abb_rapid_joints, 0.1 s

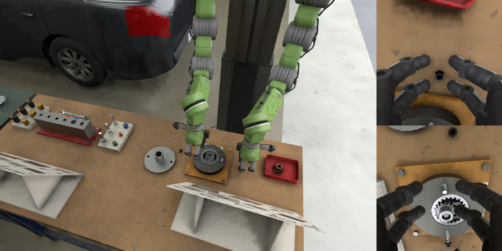R joints -9 12 22 75 126 140 -41, 538 -123 84, 0 0 -100, -100 6 0, 40, tips 18 -28 146, 18 28 146, -18 28 147, -18 -28 147. L joints -15 11 22 68 45 -127 -111, 526 81 38, 0 0 -100, 99 16 0, 22, tips 18 19 147, 18 -19 147, -18 -19 147, -18 19 147. Torso joints 847. Base. Camera 1067 32 885, -61 -21 -76, -28 96 -4
T_ROB_R: MoveAbsJ [-9.1,12.4,21.6,75.5,126.0,140.2,-41.4], vmax, fine, tool0;
T_ROB_R: g_MoveTo 39.8;
T_ROB_R: Set_thumb [18.5,-27.8,146.3];
T_ROB_R: Set_index [18.4,28.1,146.4];
T_ROB_R: Set_middle [-18.4,27.9,146.7];
T_ROB_R: Set_ring [-18.4,-27.8,146.6];
T_ROB_L: MoveAbsJ [-14.7,10.8,22.0,68.4,45.0,-126.6,-111.2], vmax, fine, tool0;
T_ROB_L: g_MoveTo 21.7;
T_ROB_L: Set_thumb [18.4,18.7,146.9];
T_ROB_L: Set_index [18.4,-19.0,146.6];
T_ROB_L: Set_middle [-18.4,-19.0,146.6];
T_ROB_L: Set_ring [-18.4,18.8,146.8];
Set_torso [846.6];
Set_base [0.0,0.0,0.0];

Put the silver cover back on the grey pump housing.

T_ROB_R: MoveAbsJ [-2.6,13.8,21.6,73.2,127.1,138.7,-47.8], vmax, fine, tool0;
T_ROB_R: g_MoveTo 39.6;
T_ROB_R: Set_thumb [18.5,-28.1,146.3];
T_ROB_R: Set_index [18.4,27.9,146.5];
T_ROB_R: Set_middle [-18.4,27.6,146.7];
T_ROB_R: Set_ring [-18.4,-27.6,146.7];
T_ROB_L: g_MoveTo 22.1;
T_ROB_L: Set_index [18.4,-18.9,146.6];
T_ROB_L: Set_middle [-18.4,-18.9,146.7];
T_ROB_L: Set_ring [-18.4,18.7,146.9];
Set_base [0.0,-0.1,0.0];
